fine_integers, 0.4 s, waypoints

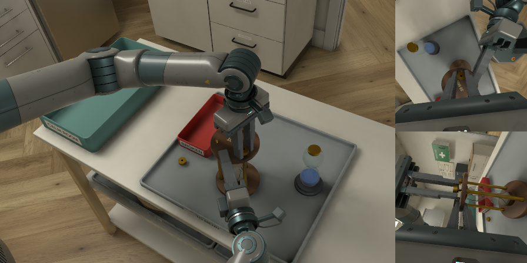R 611 166 184, 36 93 0, 0 0 -100, 10. L 655 140 210, 0 0 -100, -99 -15 0, 23. Base. Camera 309 -376 1015, 27 60 -76, 84 -52 -11
61086,16601,18357,-15499,2935,-2875,1042,65462,13977,21031,-23758,20516,-3,2329,0,0,0

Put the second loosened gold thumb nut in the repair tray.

61083,16540,18237,-15504,2956,-2883,0,65073,14603,22600,-23371,21011,-10,1626,-8,0,0
